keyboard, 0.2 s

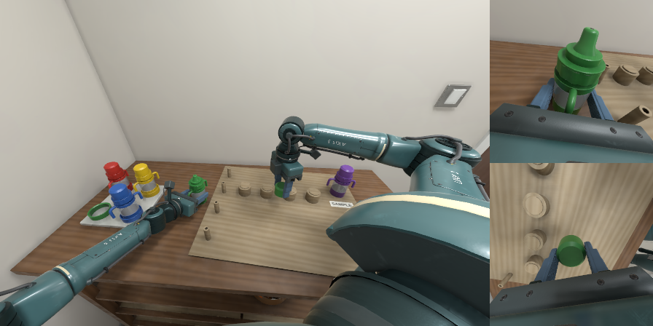R 124 378 409, 0 100 0, 31 0 -95, 48. L -190 475 488, 38 30 87, 91 1 -41, 57. Base. Head -35 34. Camera 1339, 0 56 83, 100 0 0

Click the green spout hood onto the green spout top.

R> a43 r13 w11 x5 L> x10
